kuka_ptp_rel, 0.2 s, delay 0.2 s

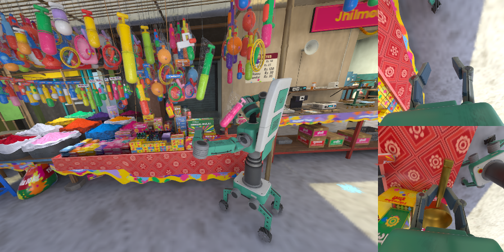R joints 163 39 25 122 -46 -66 -7, 387 -311 292, 0 1 -100, -75 66 1, 14. L joints 132 76 56 129 102 89 -75, 359 398 205, 1 0 -100, -82 57 -1, 49. Torso joints 103. Base. Camera -403 1181 829, 71 -63 -31, -68 -73 -8

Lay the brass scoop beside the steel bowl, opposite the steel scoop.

R: PTP_REL {A1 0.40, A2 2.48, A3 -5.75, A4 -2.90, A5 -2.20, A6 0.51, A7 4.51}
R: GRIP(0.0)
L: PTP_REL {A1 -0.07, A2 0.04, A3 -0.06, A4 0.06, A5 -0.12, A6 -0.09, A7 0.02}
SET_torso({t1 0.9})
